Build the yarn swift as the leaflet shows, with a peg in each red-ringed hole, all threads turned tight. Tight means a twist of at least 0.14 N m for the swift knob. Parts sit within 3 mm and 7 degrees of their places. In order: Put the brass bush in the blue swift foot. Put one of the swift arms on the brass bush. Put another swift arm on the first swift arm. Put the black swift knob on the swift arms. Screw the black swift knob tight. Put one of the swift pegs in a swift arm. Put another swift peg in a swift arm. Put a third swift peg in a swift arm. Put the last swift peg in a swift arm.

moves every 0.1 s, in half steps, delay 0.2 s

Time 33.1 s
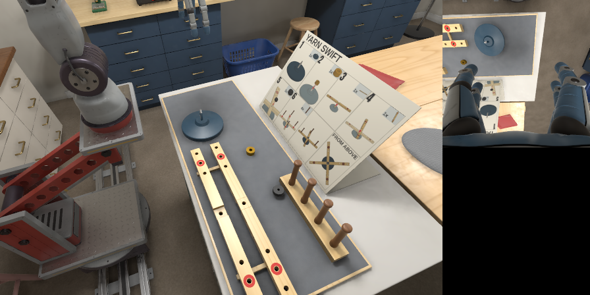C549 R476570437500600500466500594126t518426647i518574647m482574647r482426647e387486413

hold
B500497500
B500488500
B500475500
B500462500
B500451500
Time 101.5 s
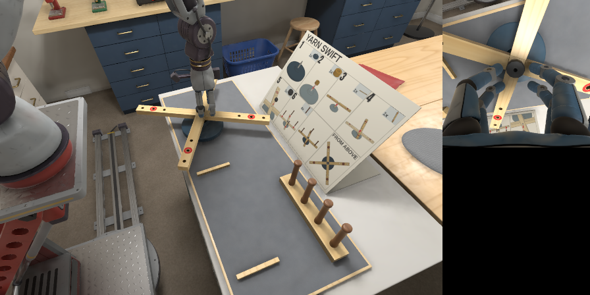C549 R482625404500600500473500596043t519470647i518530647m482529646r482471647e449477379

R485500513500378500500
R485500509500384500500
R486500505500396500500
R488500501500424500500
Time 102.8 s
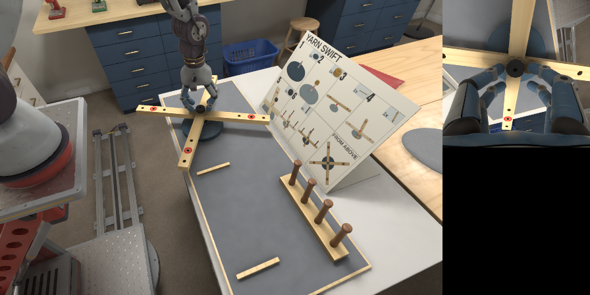C549 R478625407500600500400500502036t519474647i518526647m482526647r482474647e447476382

Rt500504499i500495499m500495499r500504499
R500500500500508500500t500512495i500485494m500485494r500515494
R506500500500538500500t500519492i500475489m500477489r500523489
R510500497500572500500i500477490m500481491r500519491
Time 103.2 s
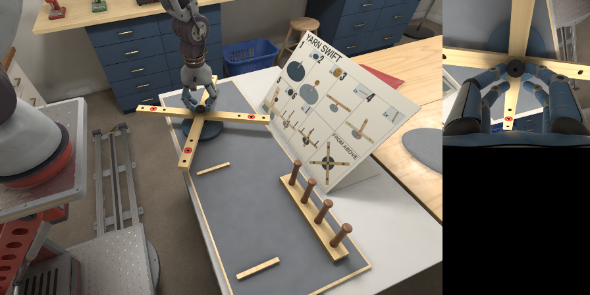C549 R478625407500600500400500503029t519477647i518522647m482519646r482481646e447476382

R514500495500600500500t500519493i500476491m500489496r500512496
R515500491500614500500t500518494i500477491m500492498r500508498
R513500487500622500500t500517494i500478492m500493498r500507498
R511498485500622500500t500516495i500480493m500495498r500505498
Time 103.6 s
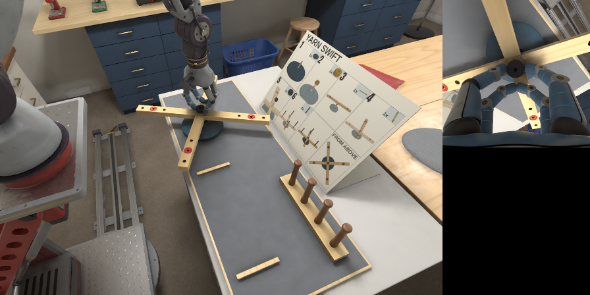C549 R480625406500600500415500553026t518479646i518520646m482506641r482494641e448477382

R507500483500622500500t500513495i500483494m500498499r500502499
R503500482500624500500t500511496i500486495m500501500r500499500
R499500482500624500500t500509497i500488496m500502501r500498501
R495500482500624500500i500489497m500503501r500497501
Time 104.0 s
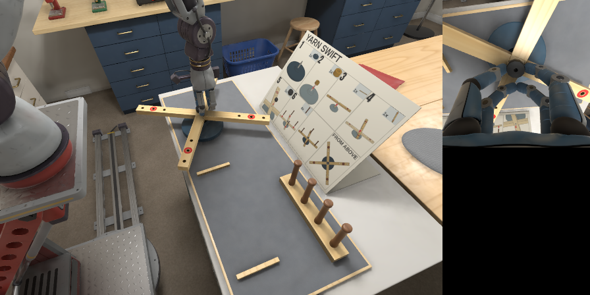C549 R482625403500600500483500599026t518479647i518521646m482507642r482494642e449477380

R491500483500622500500
R487500485500622500500
R485500489500622500500
R483500491500624500500i499487496m500499500r500501500
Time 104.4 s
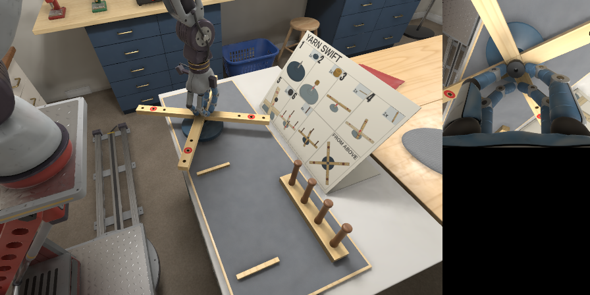C549 R481625400500600500563500577027t518479647i518521647m482509643r482491643e450476378

R480500494500624500500
R480500498500622500500
R480500504500622500500i499488496
R481500509500624500500t501508497i499488496m500501500r500499500
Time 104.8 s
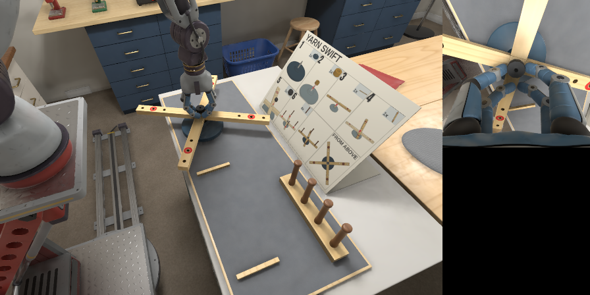C549 R478625398500600500600500503027t518479647i518522647m482509643r482491643e449475377

R483500511500624500500t501507498i499489497r500498501
R487500513500622500500i499489497m500502501
R491500515500622500500i499489497
R493500517502622500500i499489496
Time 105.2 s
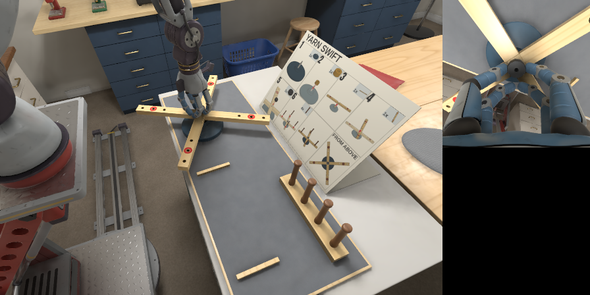C549 R474625400500600500568500426027t518479647i518522647m482509643r482491643e447474379

R496500520502624500500i499489497r500499500
R500500520500622500500t500506498i499490497m500501500
R505500516500610500500i499490497r500499500
R505500512500592500500i499490497m500501500
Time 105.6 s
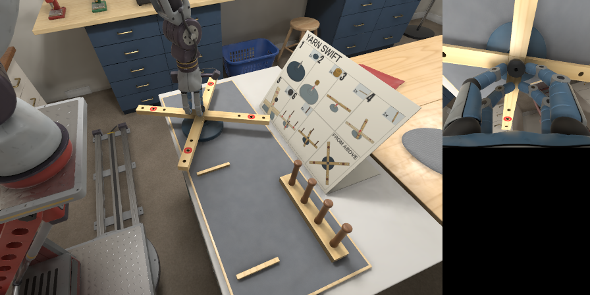C549 R473625403500600500489500401027t519479647i518522647m482510644r482490644e445475381

R503500508500556500500t500507498i499489497
R502500504500524500500t500509497i499488496m500498499r500502499
Rt500510497i499486496m500497499r500503499
Ri499486496m500497499r500503499
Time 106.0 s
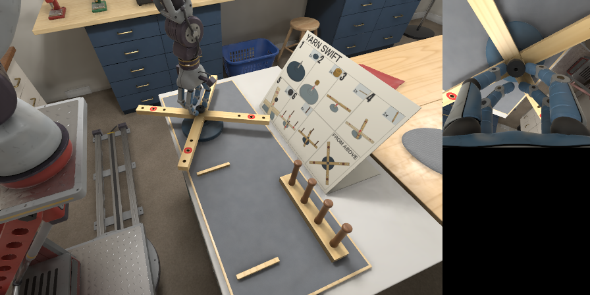C549 R474625405500600500440500420027t518479647i518521647m482511644r482489644e445475382

Ri499486495
Rt500509497i499487496
Rt500508497i499489496m500501500r500499500
Rt500507498i499489497m500502501r500498501
Ri499490497r500497501
R498500502i499489497r500498501
Ri499490497
Ri499490497m500501500
Ri499490497
R500500500500498500500t500504499i499495499
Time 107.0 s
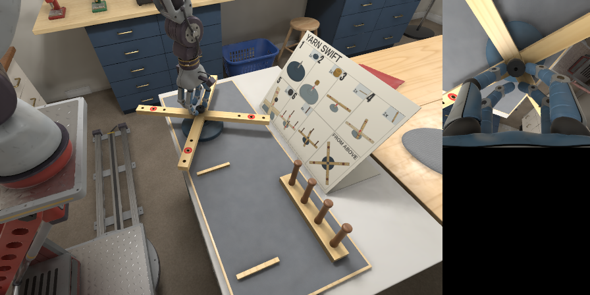C549 R474625405500600500439500421027t519479647i518521647m482511644r482489644e445475382

R500500500500496500500t499500500i500499500m500499500
R500500500500496500500t500499500i500501500m500500501
Rm500501500r500499500
R498500498500480500500t500499500i500501500r500498500
R495500494500446500500t500499500m500502500r500497500
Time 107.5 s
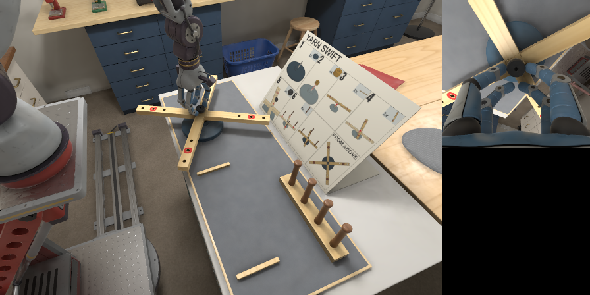C549 R474625405500600500441500419030t518477647i518523647m482511644r482489644e445475382

R495500488500412500500t500495500i500505500m500506501r500494501
R495500484500390500500t500492500i500509500m500514502r500486502
R500500480500382502500t500494499i500508499m500515502r500486502
R504500480500378502500t500498499i500503499m500512501r500489501
